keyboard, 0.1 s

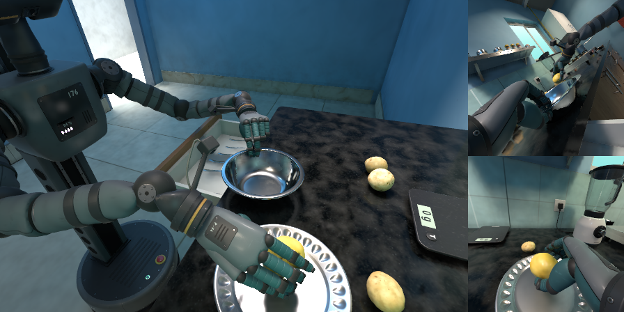R 58 357 217, 63 76 14, 56 -33 -76, 60, tips 16 14 124, 21 95 127, 4 83 126, -12 85 122, -28 90 109. L 34 386 537, 13 69 -71, -12 72 68, 0, tips 14 -38 124, 23 -52 125, 6 -52 126, -10 -43 56, -22 -42 50. Camera 571, -3 59 80, 100 5 0

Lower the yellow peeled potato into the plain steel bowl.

R> r12 w13 q3 x15
